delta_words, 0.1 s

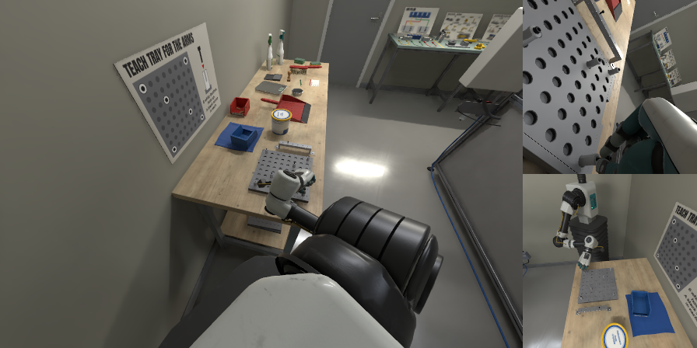R 173 584 405, 44 90 -2, 31 -12 94, 0, tips 15 37 124, 17 53 126, 6 44 69, -10 41 62, -22 40 56. Base. Head -43 50. Camera 1542, 0 77 64, 100 0 0

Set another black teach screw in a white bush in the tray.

R right 2 away 1 open 1t501503499i500497499m500500500r500500500l500500500 B500500500
